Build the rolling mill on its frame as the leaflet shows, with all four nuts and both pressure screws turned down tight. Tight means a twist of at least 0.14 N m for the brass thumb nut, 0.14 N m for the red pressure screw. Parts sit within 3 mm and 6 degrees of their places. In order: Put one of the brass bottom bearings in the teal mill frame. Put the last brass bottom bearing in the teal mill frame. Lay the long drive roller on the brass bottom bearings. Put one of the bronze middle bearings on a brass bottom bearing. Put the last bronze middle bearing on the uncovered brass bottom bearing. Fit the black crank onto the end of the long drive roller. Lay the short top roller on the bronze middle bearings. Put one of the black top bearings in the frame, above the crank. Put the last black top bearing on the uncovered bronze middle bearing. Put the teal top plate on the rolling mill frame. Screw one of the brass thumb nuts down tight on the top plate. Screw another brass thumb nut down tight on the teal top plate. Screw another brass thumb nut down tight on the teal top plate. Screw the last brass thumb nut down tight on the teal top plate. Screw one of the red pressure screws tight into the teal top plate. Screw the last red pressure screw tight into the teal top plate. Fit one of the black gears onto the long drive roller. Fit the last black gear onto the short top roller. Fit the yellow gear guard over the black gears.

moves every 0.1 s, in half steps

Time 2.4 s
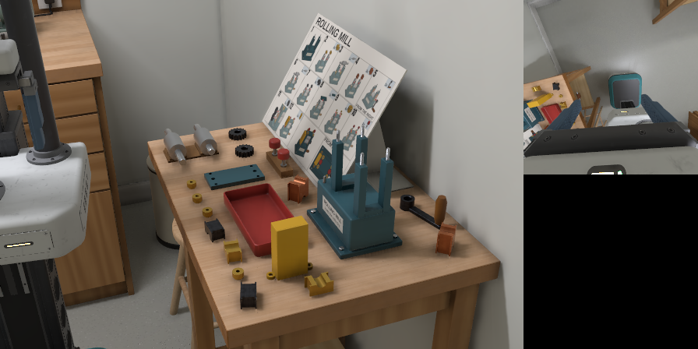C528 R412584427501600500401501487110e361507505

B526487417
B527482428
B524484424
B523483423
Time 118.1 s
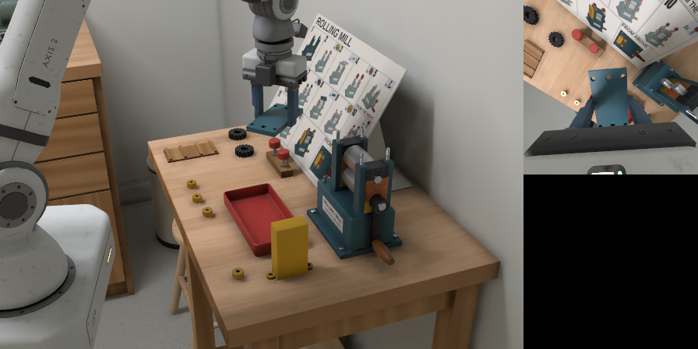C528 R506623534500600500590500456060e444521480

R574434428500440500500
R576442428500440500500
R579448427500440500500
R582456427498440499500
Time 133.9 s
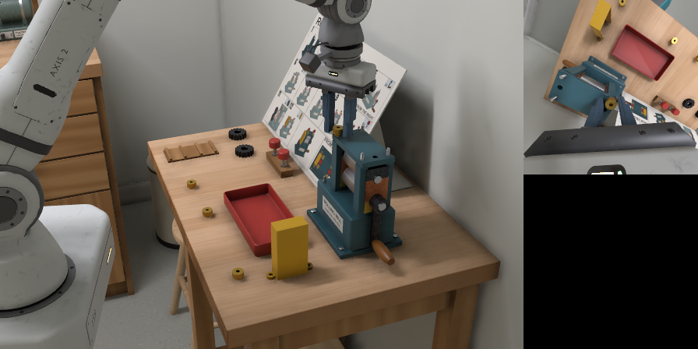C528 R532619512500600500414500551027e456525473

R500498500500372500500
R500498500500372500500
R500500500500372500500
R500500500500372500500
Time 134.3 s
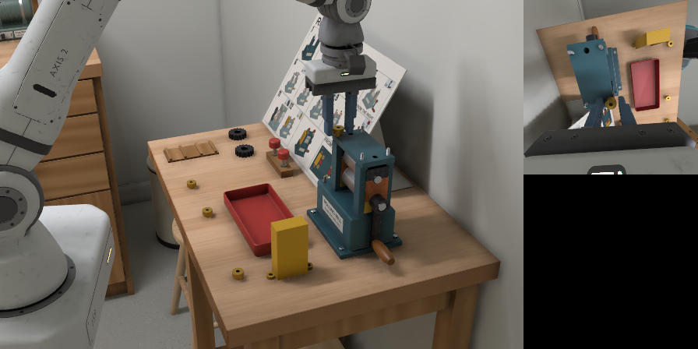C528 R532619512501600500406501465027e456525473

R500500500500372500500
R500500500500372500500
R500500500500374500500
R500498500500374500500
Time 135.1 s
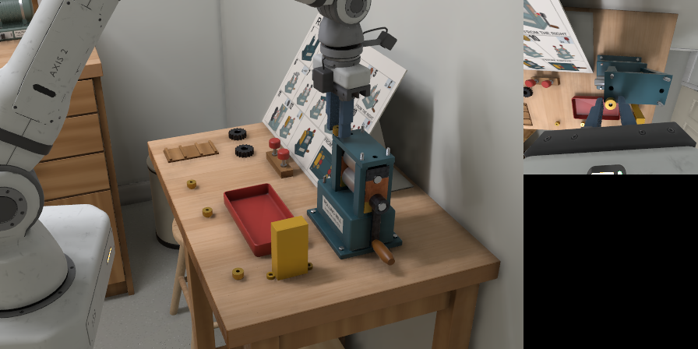C528 R532619512501600501555500416027e456525472

R500500500500372500500
R500500500498372499500
R500500500498372499500
R497498500500372500500
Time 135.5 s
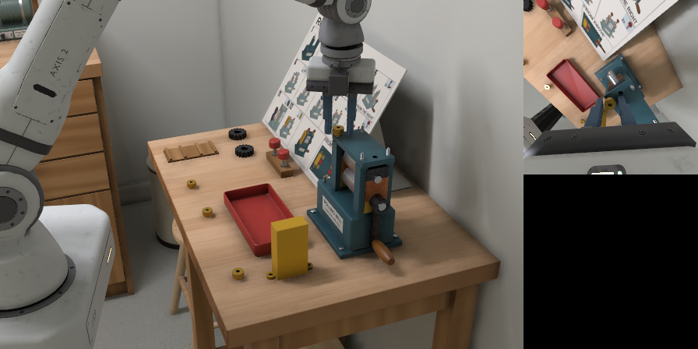C528 R532619512501600500600499490027e456525473

R498498499500372500500
R500500500500372500500
R500500500500374500500
R500500500500374500500
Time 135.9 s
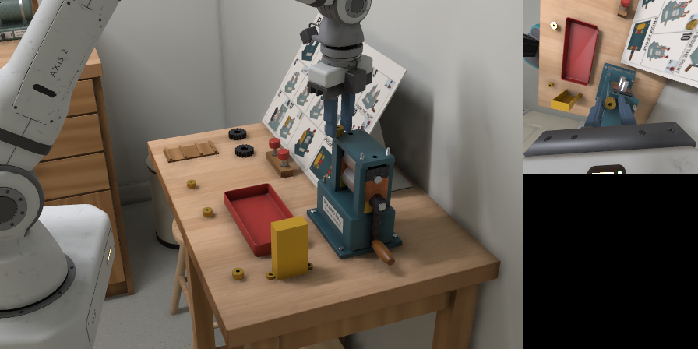C528 R532619512501600500570499571027e456525473

R500500500500372500473
R500500500500372500500
R499500502500388500500
R500500500500472500500
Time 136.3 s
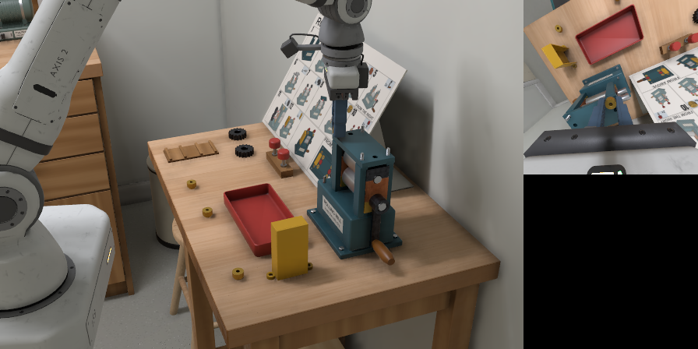C528 R532619512500600500492500600019e456525473

R500500500500562500500
R500500500500616500500
R500500500500628500500
R500500500500628500500
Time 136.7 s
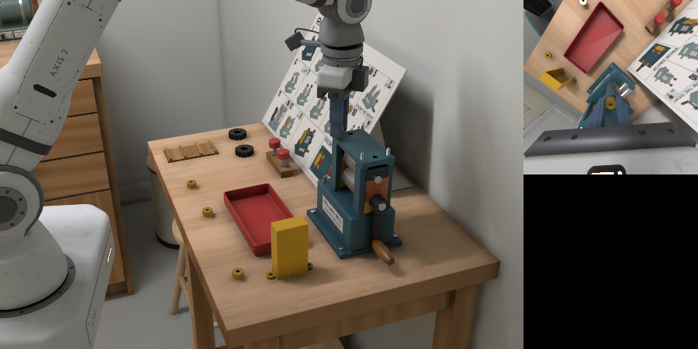C528 R532619512500600500550500586019e456525473

R500500500500628500500
R500500500500628500500
R500500500500628500500
R502500501500628500500
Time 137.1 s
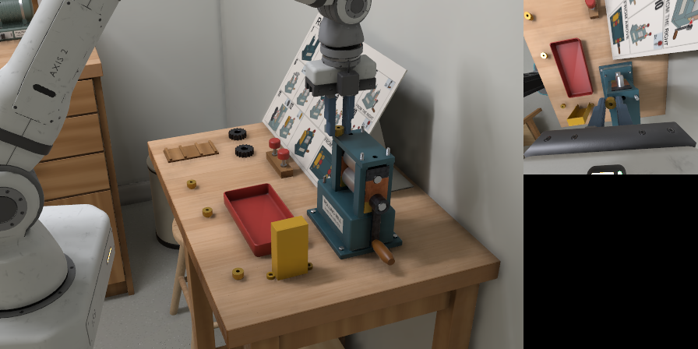C528 R532619512501600501597499526019e456525472

R502500501500628500500
R502500501500628500500
R502500501500628500500
R502500501500628500500
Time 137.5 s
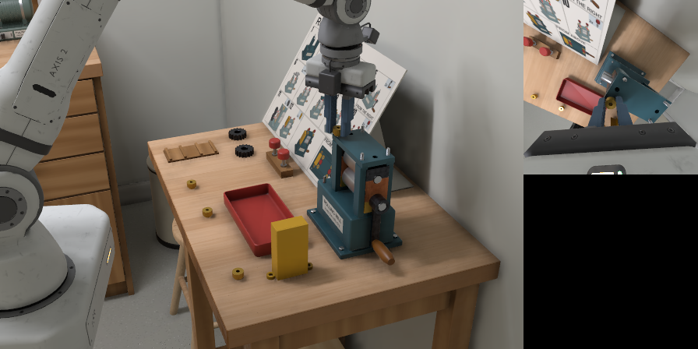C528 R532619512501600500581500441019e456525472

R502500501500628500500
R502500501500626500500
R500500500500626500500
R500500500500628500500
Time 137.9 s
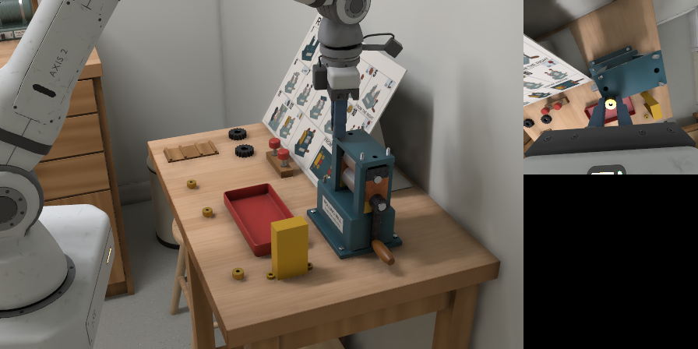C528 R531620512501600500494500400019e456525473

R500500500500628500500
R501500498500628500500
R501500498500628500500
R500500500500628500500
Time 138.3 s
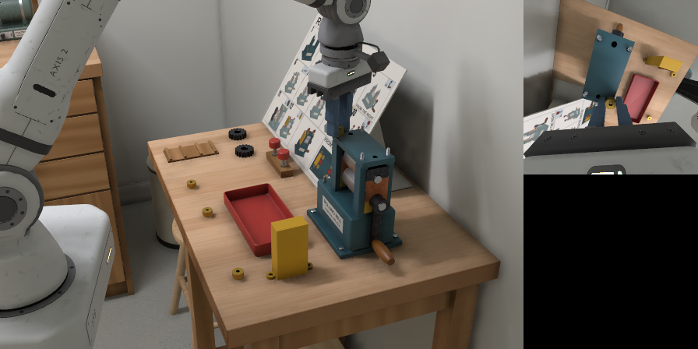C528 R532620512501600500425501434019e456525473

R500500500500628500500
R500500500500628500500
R500500500500628500500
R500500500500628500500
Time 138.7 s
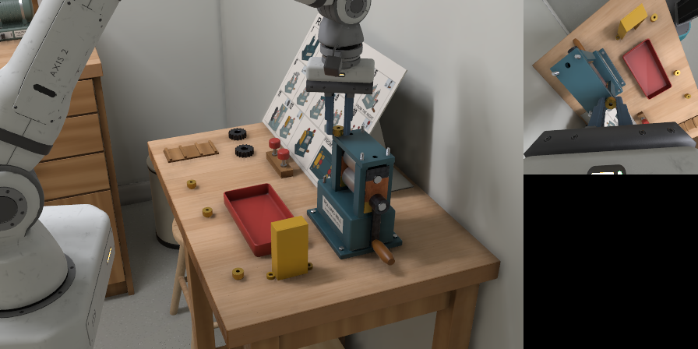C528 R532620512501600500404501528019e456525473

R500500500500620500500
R500500500500578500500
R500500500500532500500
hold
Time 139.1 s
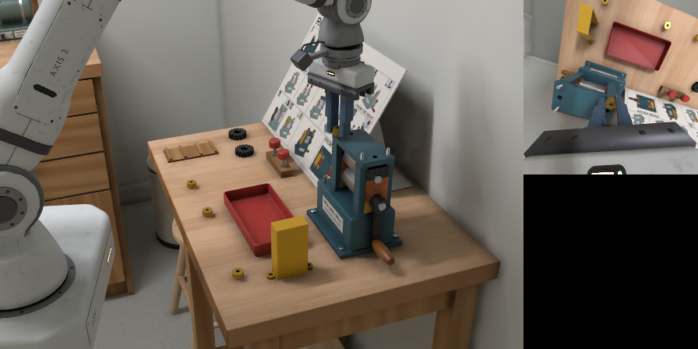C528 R532620512501600500434500575019e456525473

hold
R500500500500450500510
R500500500500400500508
R500500500500374500500
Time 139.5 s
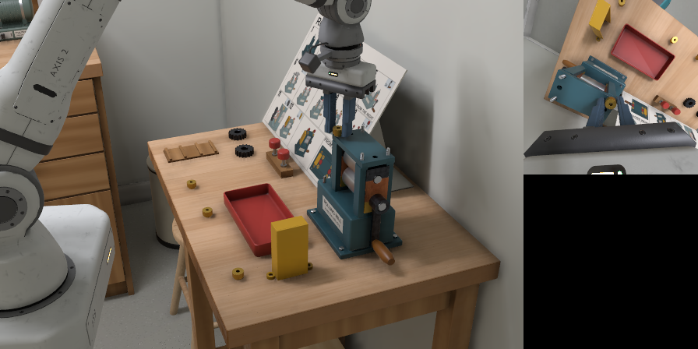C528 R532620512501600500414501550028e456525473

R498498499500374500500
R498498499500372500500
R500498500500372500500
R500500500500372500500
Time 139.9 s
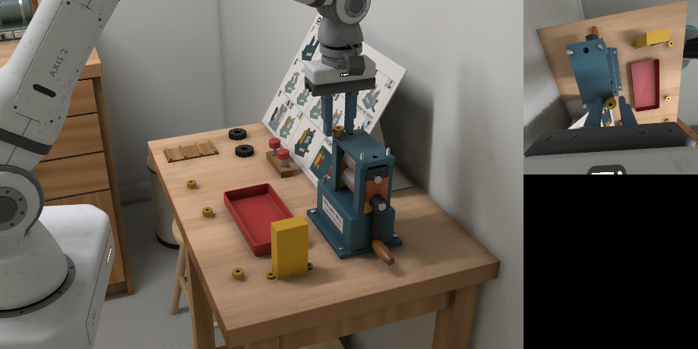C528 R532619512501600500406501465028e456525473

R500500500500372500500
R500500500500372500500
R500498500500372500500
R500500500500372500500
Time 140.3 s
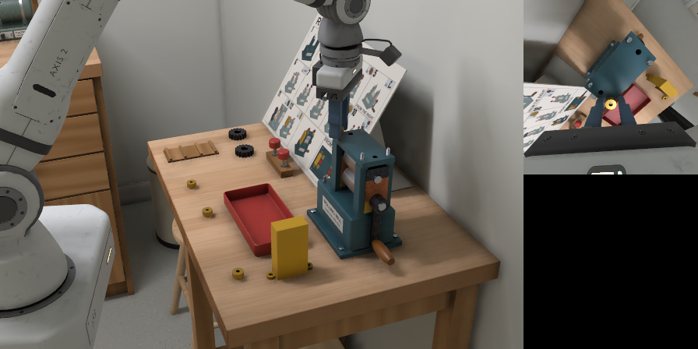C528 R532620512501600500469501405027e455525473

R500500500500372500500
R500500500500374500500
R500498500500374500500
R500500500498372499500
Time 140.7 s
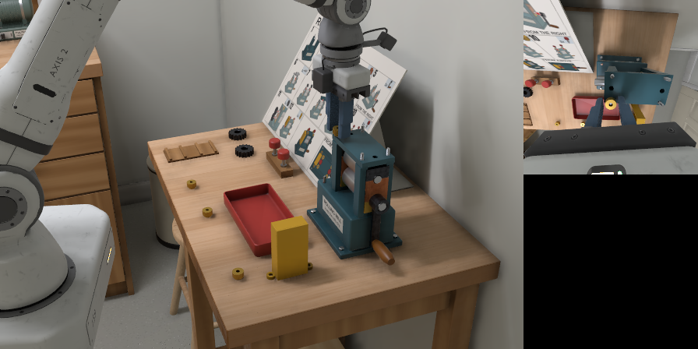C528 R532620512501600501554500416027e456525472

R500500500498372499500
R500500500500372500500
R500498500499372502500
R500500500500372500500
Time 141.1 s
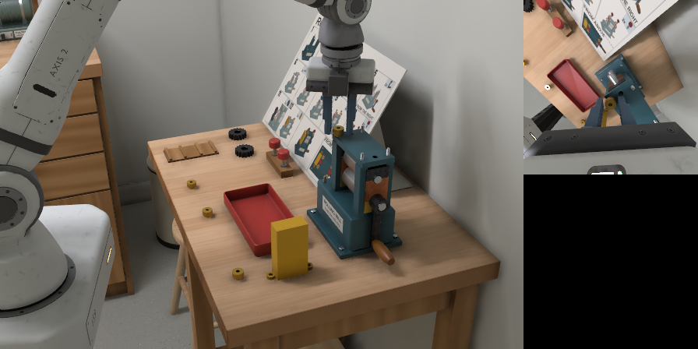C528 R532619512501600500600499490027e456525473

R500500500500372500500
R498500499500372500500
R500498500498372499500
R499500502500372500500
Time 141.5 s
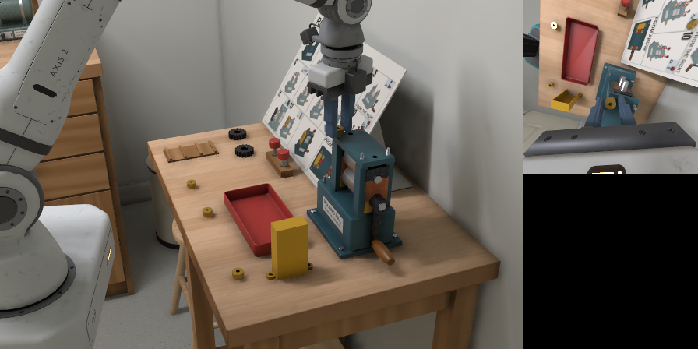C528 R532620512501600500570499572027e456525473

R500500500500372500474
R498500499500374500500
R498500499500390500500
R499498502500472500500
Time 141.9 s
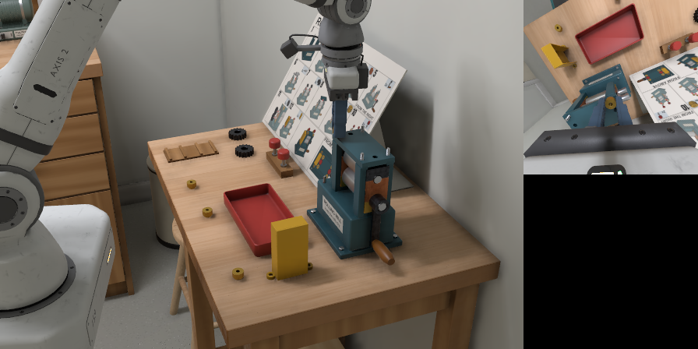C528 R532620512501600500492500600019e456525473

R500500500500562500500
R500500500500616500500
R500500500500628500500
R500500500500628500500
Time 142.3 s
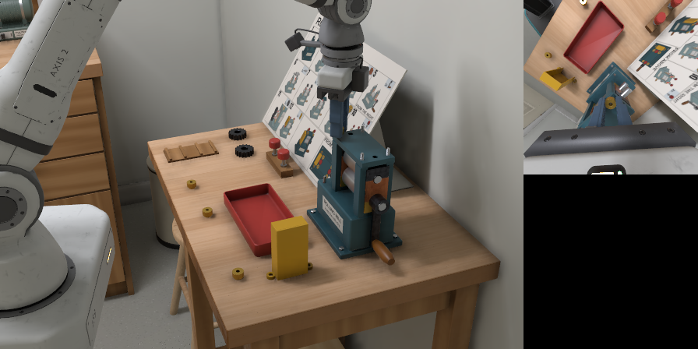C528 R532620512501600500550500586018e456525473

R500500500500628500500
R500500500500628500500
R500500500501628498500
R502500501500628500500
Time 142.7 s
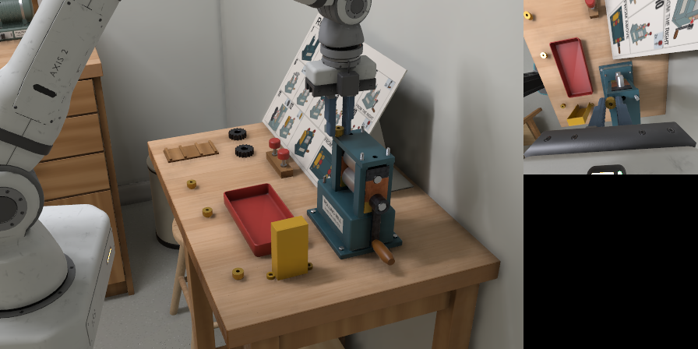C528 R532620511501600500599499515018e456525473

R502498501500628500500
R502498501500628500500
R502498501500626500500
R502500501500626500500
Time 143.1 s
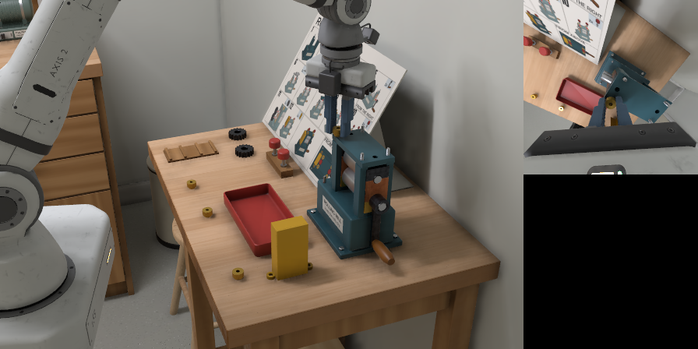C528 R531620512500600500581500441018e456525473

R502500501500628500500
R502498501500628500500
R503498500500628500500
R503498500500628500500
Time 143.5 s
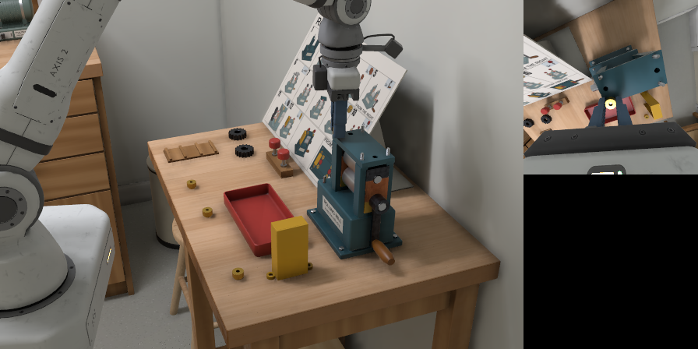C528 R531620512500600500494500400018e456525473

R501498498498628499500
R501498498498628499500
R501500498498628499500
R501498498500628500500
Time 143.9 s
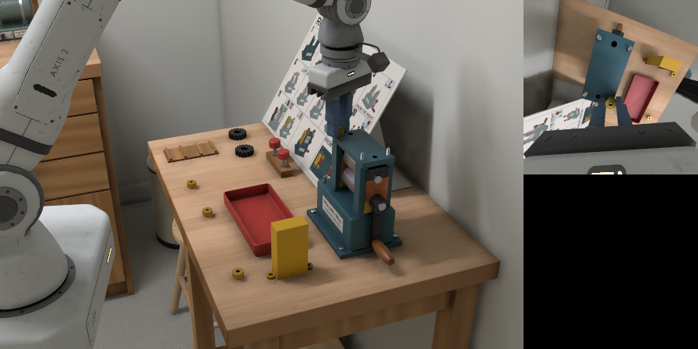C528 R531620512500600500425500434018e456525473

R501498498500628500500
R501498498500628500500
R501498498498628499500
R500498500498628499500
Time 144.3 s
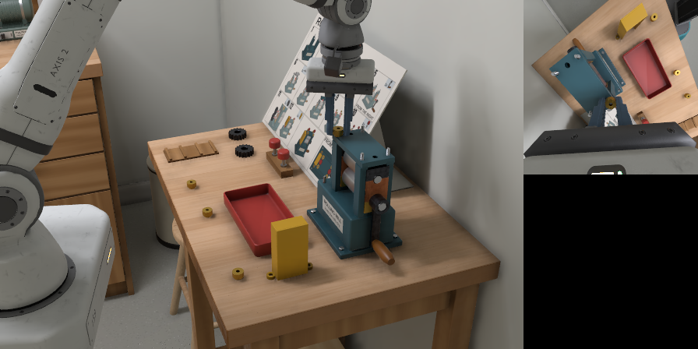C528 R532620512500600500404500528018e456525473

R500498500500612500510
R498498499500528500509
R498498499500436500500
R498500499500384500500
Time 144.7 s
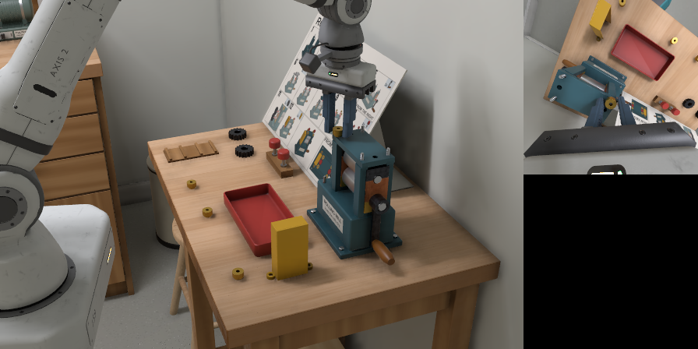C528 R532620512500600500419500559026e456525473

R500500500500374500500
R500500500500372500500
R500500500500372500500
R500500500500372500500
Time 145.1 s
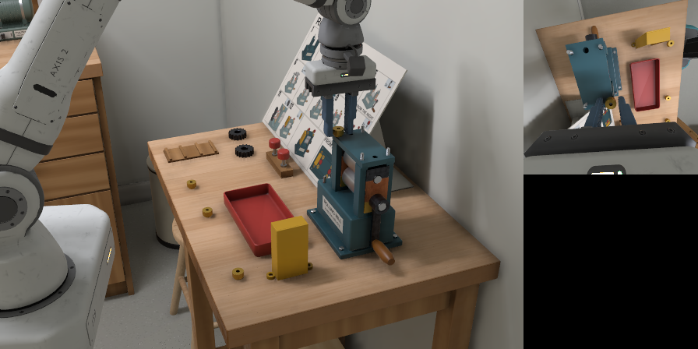C528 R532620512501600500406501465027e456525473

R500500500500372500500
R500500500500372500500
R500500500500372500500
R500498500500372500500
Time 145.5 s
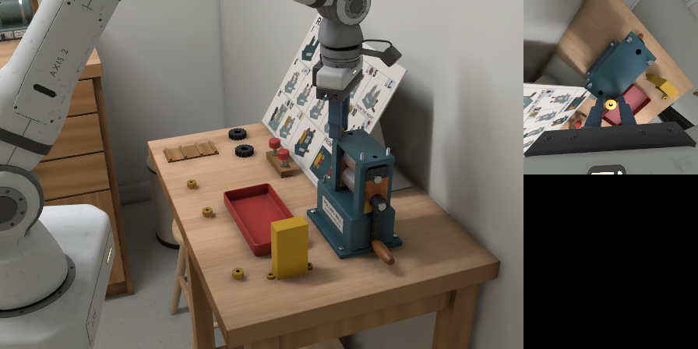C528 R532620512501600500469500405027e456525473

R500498500500372500500
R500500500500372500500
R500500500500372500500
R500500500500372500500
